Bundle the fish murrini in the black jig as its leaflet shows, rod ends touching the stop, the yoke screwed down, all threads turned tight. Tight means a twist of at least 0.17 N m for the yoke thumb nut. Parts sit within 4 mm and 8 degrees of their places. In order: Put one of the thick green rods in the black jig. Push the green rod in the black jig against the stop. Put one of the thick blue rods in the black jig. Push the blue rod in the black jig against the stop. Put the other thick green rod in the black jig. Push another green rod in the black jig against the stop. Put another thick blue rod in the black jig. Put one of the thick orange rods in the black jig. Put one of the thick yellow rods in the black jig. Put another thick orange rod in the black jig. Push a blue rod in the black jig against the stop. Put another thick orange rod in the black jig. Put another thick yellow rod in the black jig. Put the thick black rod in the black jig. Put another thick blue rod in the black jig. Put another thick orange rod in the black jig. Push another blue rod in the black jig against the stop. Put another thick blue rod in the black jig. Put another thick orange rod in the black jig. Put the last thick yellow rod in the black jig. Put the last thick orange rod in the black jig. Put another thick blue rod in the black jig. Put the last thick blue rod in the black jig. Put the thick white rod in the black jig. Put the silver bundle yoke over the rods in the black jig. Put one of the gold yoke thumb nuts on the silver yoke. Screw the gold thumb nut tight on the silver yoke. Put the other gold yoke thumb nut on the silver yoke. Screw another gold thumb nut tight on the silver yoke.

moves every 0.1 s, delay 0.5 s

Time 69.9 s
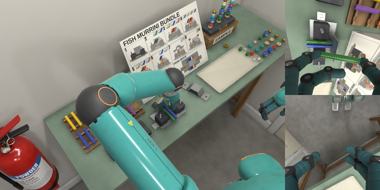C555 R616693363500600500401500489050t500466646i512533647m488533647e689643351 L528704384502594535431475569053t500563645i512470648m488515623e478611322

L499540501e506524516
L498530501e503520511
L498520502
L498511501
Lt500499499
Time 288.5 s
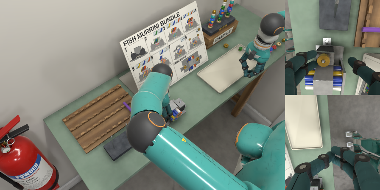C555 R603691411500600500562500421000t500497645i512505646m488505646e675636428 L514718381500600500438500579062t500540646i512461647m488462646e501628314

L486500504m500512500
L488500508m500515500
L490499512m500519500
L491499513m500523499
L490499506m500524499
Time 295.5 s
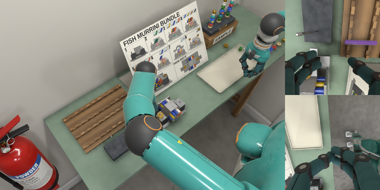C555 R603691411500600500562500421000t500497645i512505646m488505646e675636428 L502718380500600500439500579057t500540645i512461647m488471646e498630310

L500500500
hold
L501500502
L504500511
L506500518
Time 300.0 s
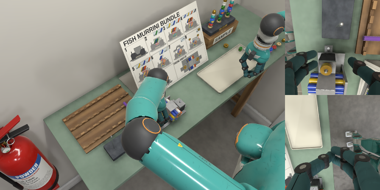C555 R603691411500600500562500421000t500497645i512505646m488505646e675636428 L514718378500600500438500579061t500540646i512461647m488462646e500627311

L486500496
L485500499m500508500
L486500504m500511500
L489500508m500515500
L491500512m500518500
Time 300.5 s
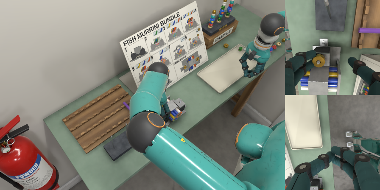C555 R603691411500600500562500421000t500497645i512505646m488505646e675636428 L512718381501600499438501579065t500540646i512460647m488455646e500629313

L491499513m500522499
L489499507m500524499
L490500495m500515499
L498500480m500499500
L513500474m500492501
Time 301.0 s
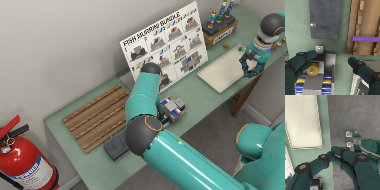C555 R603691410500600500562500421000t500497645i512505646m488505646e675636428 L505718381500600498439502579068t500540646i512461647m488448646e500631313

L526500483
L531500496m500495500
L521500502
hold
L500500500m500499500
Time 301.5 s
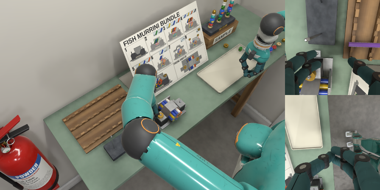C555 R603691411500600500562500421000t500497645i512505646m488505646e675636428 L503718378500600500438500579058t500540646i512461647m488468646e498631310

hold
L501500502
L504500511
L506500518
L500500515
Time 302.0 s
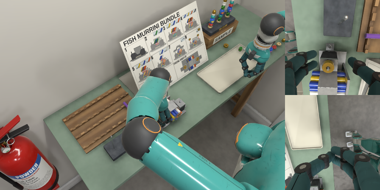C555 R603691411500600500562500421000t500497645i512505646m488505646e675636428 L513718376500600500438500579061t500540646i512461647m488462646e498627309

L492499507
L489500500
L488500496e498497495
L486500496m500505500
L485500499m500508500
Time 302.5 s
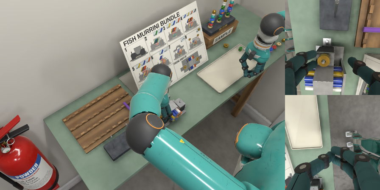C555 R603691411500600500562500421000t500497645i512505646m488505646e675636428 L514718381500600499438501579062t500540646i512461647m488461646e501629313

L486500504m500511500
L489500508m500515500
L491500512m500518500
L492499513m500522499
L490499506m500524499
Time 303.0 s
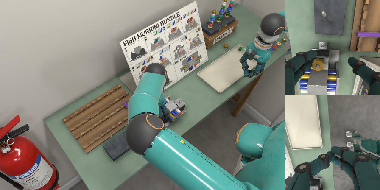C555 R603691411500600500562500421000t500497645i512505646m488505646e675636428 L509718380501600499438501579067t500540646i512461647m488451647e500630312

L490500494m500515498
L498500480m500498500
L512500474m500492501
L526500483m500491501
L533500498
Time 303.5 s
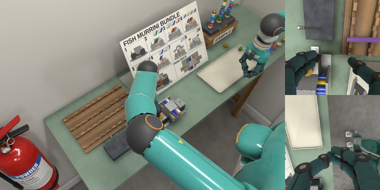C555 R603691411500600500562500421000t500497645i512505646m488505646e675636428 L503718384500600499439501579059t500540645i512461647m488467646e500632313

L526500512m500497500
L514500520
L500500516
L491500507
L489500500
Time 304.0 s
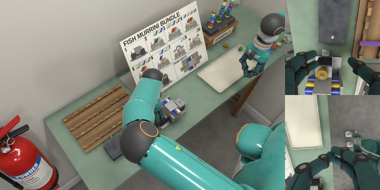C555 R603691410500600500562500421000t500497645i512505646m488505646e675636428 L511718375500600500438500579061t500540646i512461647m488463646e498627308

L488500496
L486500496
L485500498m500508500
L486500503m500511500
L487500508m500515500
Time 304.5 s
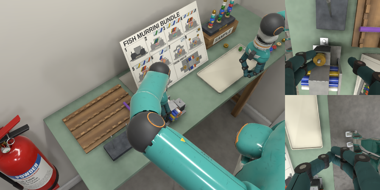C555 R603691411500600500562500421000t500497645i512505646m488505646e675636428 L513718381501600499438501579064t500540646i512460647m488457647e501630313

L491500512m500518499
L491499513m500522499
L487499506m500527499
L486499497m500531498
L498500483m500520498
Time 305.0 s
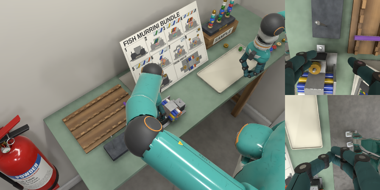C555 R603691410500600500562500421000t500497645i512505646m488505646e675636428 L507718381500600499439501579068t500540646i512461647m488448647e500631312

L513501475m500497501e493486482
L526499484m500489502
L532500498
L526501512m500493500
L513500520m500497500
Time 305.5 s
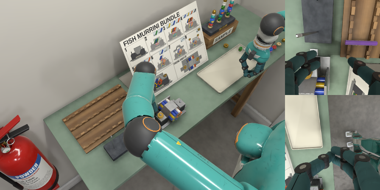C555 R603691411500600500562500421000t500497645i512505646m488505646e675636428 L502718380500600499439501579056t500540645i512461647m488473645e498631310

L501499516
L491500506
L488500499
L488500496
L486500496
